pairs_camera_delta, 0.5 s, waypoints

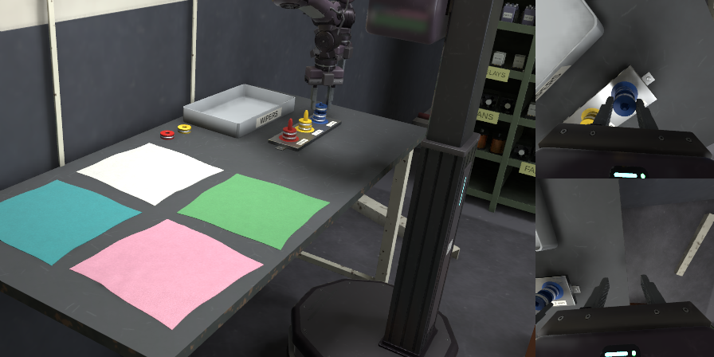R 233 -345 2123, -8 90 42, 51 -33 79, 56. L 167 -231 1948, -7 90 42, 97 -4 25, 39. Base. Camera 671, 8 -90 -43

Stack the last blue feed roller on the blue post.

R: position x=+0 y=+0 z=+0 rotation rx=-0.2 ry=-0.1 rz=-0.1 | L: position x=+0 y=+7 z=+3 rotation rx=+0.4 ry=-0.2 rz=-0.2 grip=-9 | base forward=-1 left=+0 turn_left=+0.0
